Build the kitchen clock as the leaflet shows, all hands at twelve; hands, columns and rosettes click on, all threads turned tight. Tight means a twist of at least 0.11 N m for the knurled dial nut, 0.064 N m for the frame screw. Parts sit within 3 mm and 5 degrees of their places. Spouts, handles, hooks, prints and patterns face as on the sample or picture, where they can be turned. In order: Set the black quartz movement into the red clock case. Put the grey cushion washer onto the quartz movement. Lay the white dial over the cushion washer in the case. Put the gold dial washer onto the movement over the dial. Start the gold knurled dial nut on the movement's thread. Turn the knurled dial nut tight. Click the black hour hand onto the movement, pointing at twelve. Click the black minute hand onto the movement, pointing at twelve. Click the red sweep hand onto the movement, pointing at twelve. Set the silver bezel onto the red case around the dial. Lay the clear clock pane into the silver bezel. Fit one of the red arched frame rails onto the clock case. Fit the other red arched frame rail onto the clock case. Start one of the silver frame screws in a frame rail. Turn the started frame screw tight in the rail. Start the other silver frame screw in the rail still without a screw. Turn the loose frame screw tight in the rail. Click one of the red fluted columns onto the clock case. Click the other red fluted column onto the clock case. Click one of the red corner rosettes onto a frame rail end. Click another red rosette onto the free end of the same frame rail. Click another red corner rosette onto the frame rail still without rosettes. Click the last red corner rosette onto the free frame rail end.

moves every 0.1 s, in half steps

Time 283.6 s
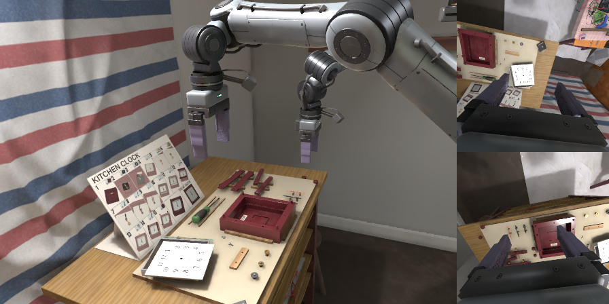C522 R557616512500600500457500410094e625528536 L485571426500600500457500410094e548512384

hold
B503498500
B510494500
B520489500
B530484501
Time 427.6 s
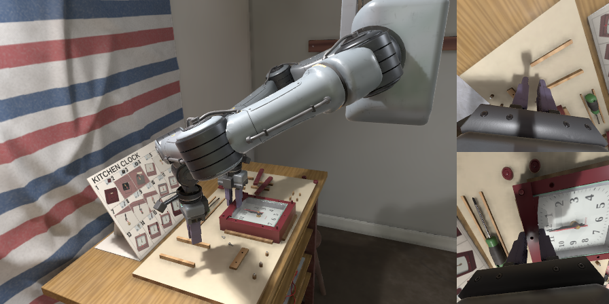C522 R493662519500600500590500457026e542562563 L465652457501600500462500592020e486557392

hold
hold
hold
hold
R500502500
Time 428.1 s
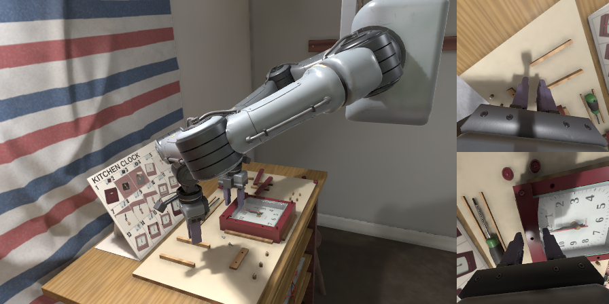C522 R493663519500600500590500457040e542562564 L465652457501600500462500592020e486557392

R499500498500500500500
hold
hold
hold
R500476504
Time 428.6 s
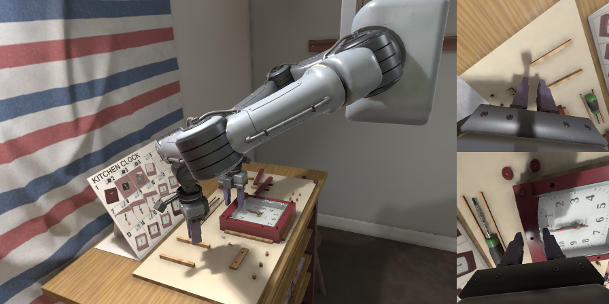C522 R493662519500600500590500457040e542562563 L465652457501600500462500592020e486557392

R499454512
R496454535
R499468560500502500500
R498484591500504500500
R496496616500506500500e532480560
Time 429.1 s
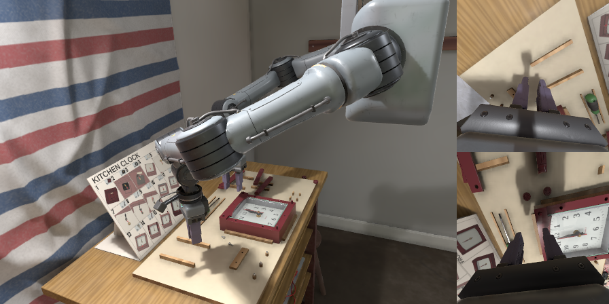C522 R492653535500600500589500455040e545557574 L465652457501600500462500592020e486557392

R497500627500506500500
R494500630500504500500
R496500630500504500500
R496502630500506500500
R497508623
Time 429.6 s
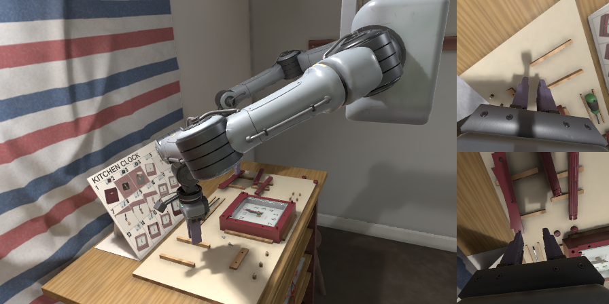C522 R491653568500600500587500451040e555552588 L465652457501600500462500592020e486557392

R496516612500504500500
R497538585
R498560554
R499558522
R499538507501502502500
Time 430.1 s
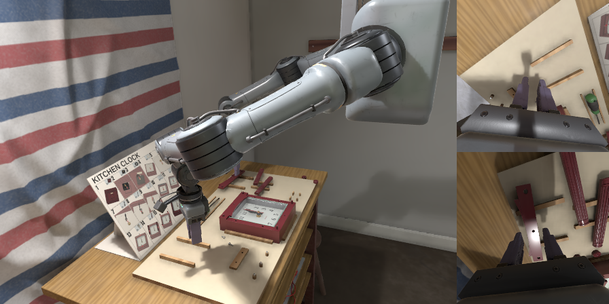C522 R491665588500600499586499449040e554558585 L465652457501600500462500592020e486557392

R499518503
hold
hold
hold
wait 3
R499510498
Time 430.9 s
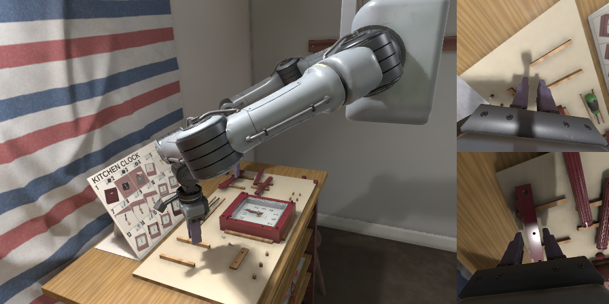C522 R491667588500600500586500448040e554559584 L465652457501600500462500592020e486557392

R499518498
R499520498
R498518501502498499500
hold
hold
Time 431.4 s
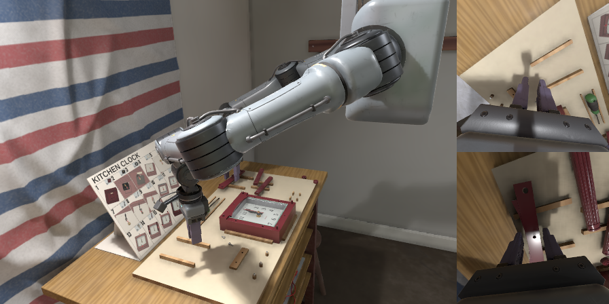C522 R490671588500600500586500449040e552562580 L465652457501600500462500592020e486557392

hold
R500500500500502500460
hold
hold
hold
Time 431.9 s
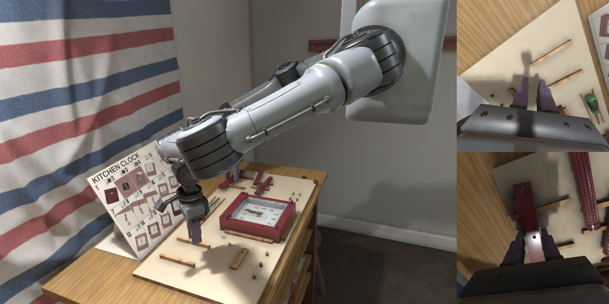C522 R490671588500600500586500448028e552562580 L465652457501600500462500592020e486557392

hold
hold
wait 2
R500488500
R501470497
R505446487500498500500e516460539
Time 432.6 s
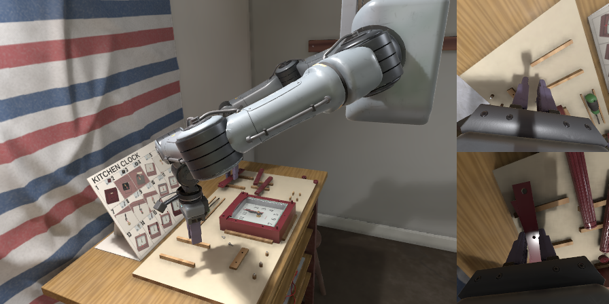C522 R491668588500600501586500449026e553560583 L465652457501600500462500592020e486557392

R514430469
R528438445
R540458420499498498500
R548480399499496498500
R552496388
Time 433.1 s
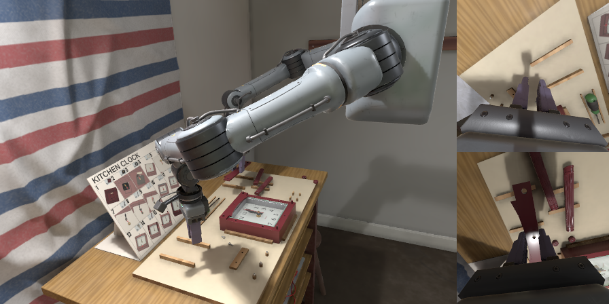C522 R499654570500600501587500450026e561553593 L465652457501600500462500592020e486557392

R557502385497496499500e504512500
R556500386e494510492
R556500386500496500500
R555500385
R555500384499496498500e465508463
